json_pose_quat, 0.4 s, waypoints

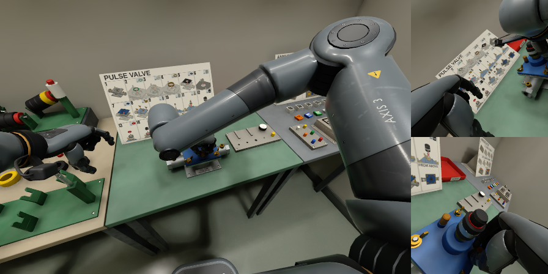R 472 -47 117, 0 -3 -100, 34 -94 2, 6, tips 17 35 123, 24 58 124, 6 57 124, -14 43 56. L 418 242 219, 19 -5 -98, -95 24 -20, 46, tips 17 -4 124, 27 -89 125, 6 -44 75, -13 -40 66. Base. Head -8 45. Camera 131 -11 535, 70 -10 -71, -14 -99 0
{"right": {"position": [0.472, -0.047, 0.117], "rotation": [0.013, 0.985, 0.175, -0.004], "gripper": 0.006, "thumb": [0.017, 0.035, 0.123], "index": [0.024, 0.058, 0.124], "middle": [0.006, 0.057, 0.124], "ring": [-0.014, 0.043, 0.056]}, "left": {"position": [0.418, 0.242, 0.219], "rotation": [0.058, -0.613, 0.784, -0.079], "gripper": 0.046, "thumb": [0.017, -0.004, 0.124], "index": [0.027, -0.089, 0.125], "middle": [0.006, -0.044, 0.075], "ring": [-0.013, -0.040, 0.066]}, "base": [0.000, 0.000, 0.000], "head": [-0.139, 0.785]}

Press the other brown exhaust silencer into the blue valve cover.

{"right": {"position": [0.473, -0.047, 0.111], "gripper": 0.000, "thumb": [0.018, 0.056, 0.115], "index": [0.023, 0.049, 0.120], "middle": [0.006, 0.043, 0.117], "ring": [-0.013, 0.043, 0.056]}, "left": {"thumb": [0.017, -0.003, 0.124], "index": [0.028, -0.089, 0.125]}, "head": [-0.140, 0.785]}
